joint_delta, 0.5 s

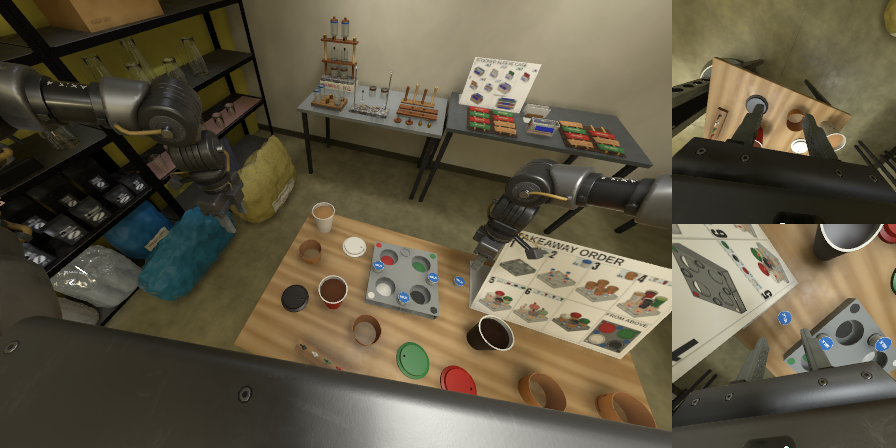R joints 91 40 -117 92 -71 0 89, 506 -366 177, -8 -10 -99, -80 61 0, 46. L joints 112 48 -119 121 -72 6 69, 450 330 311, 0 0 -100, 100 -3 0, 55. Torso joints 887. Base. Camera 123 12 775, 60 9 -80, 15 -99 0

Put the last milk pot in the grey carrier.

R384454475376601468442500 L498501499500501498500500 T501 B500500500
